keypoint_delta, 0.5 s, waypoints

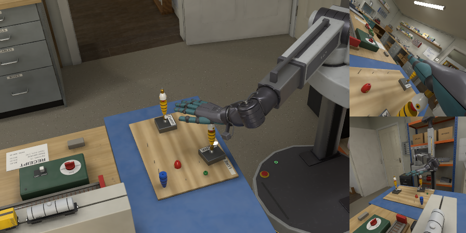R 8 997 1152, -37 90 25, -74 -44 51, 26, tips 56 104 74, 27 140 93, 4 150 97, -17 141 93, -40 121 81. Base. Camera 1126, -4 63 77, 100 7 0

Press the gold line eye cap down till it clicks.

R500518500497498503504502498t499500500i500500500m500500500r500500500l500500500
